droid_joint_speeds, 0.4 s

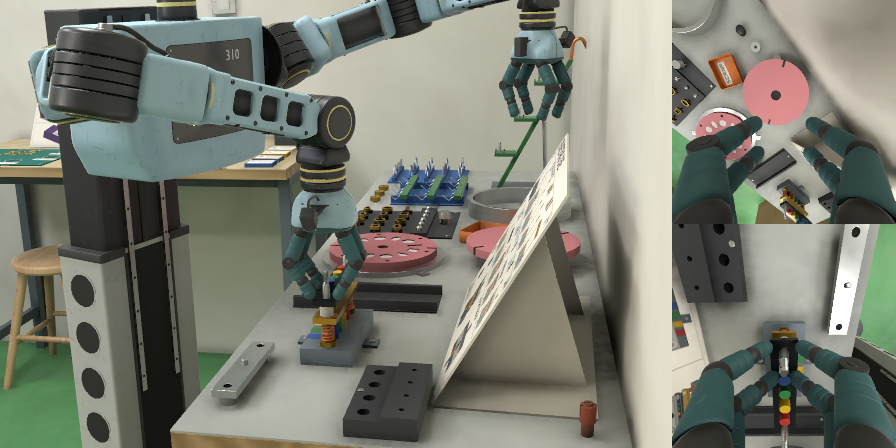R joints 100 40 -110 119 -90 74 58, 387 -109 926, 0 0 -100, -94 -34 0, 23, tips 19 -19 131, 19 20 131, -19 13 129, -19 -13 130. L joints 125 66 -114 87 -77 99 0, 483 402 1101, 0 0 -100, 94 -34 0, 44, tips 18 30 131, 19 -30 131, -19 -30 131, -19 30 131. Torso joints 711. Base. Camera 1009 -1029 1302, -53 81 -25, 84 54 -4

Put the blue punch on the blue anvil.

[0.07, 0.05, 0.05, 0.03, 0.09, 0.07, -0.03, 0.74, 0.000, -0.010, 0.002, 0.000, 0.010, 0.000, 0.000, 0.022, 0.005, 0.000, -0.020, 0.004, 0.00, 0.00, 0.00, 0.00, 0.00, 0.00, 0.00, 0.61, 0.000, 0.000, 0.000, 0.000, 0.000, 0.000, 0.000, 0.000, 0.000, 0.000, 0.000, 0.000, 0.000, 0.000, 0.000, 0.000]
